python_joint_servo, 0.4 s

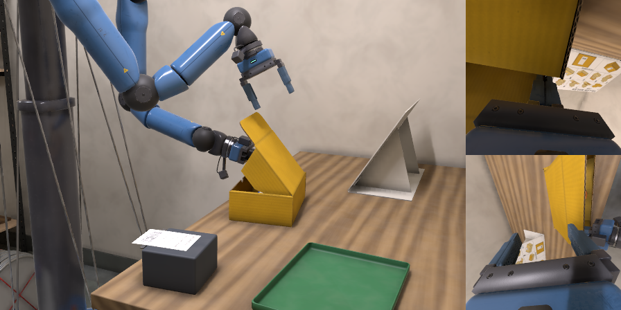R joints -32 26 106 -15 -108 -63, 570 23 313, 46 -1 -89, -89 5 -46, 94. L joints -19 -10 87 -85 -17 89, 556 122 108, 97 -3 -24, 3 100 0, 6. Torso joints 770. Base. Camera 793 -1267 454, -24 94 -23, 97 25 1
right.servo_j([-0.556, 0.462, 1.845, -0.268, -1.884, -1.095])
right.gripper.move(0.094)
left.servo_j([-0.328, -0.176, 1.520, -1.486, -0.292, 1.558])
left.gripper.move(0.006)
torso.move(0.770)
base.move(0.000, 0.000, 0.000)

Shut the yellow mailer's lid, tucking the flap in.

right.servo_j([-0.552, 0.428, 1.746, -0.200, -1.874, -1.078])
left.servo_j([-0.327, -0.175, 1.517, -1.501, -0.293, 1.574])
left.gripper.move(0.000)
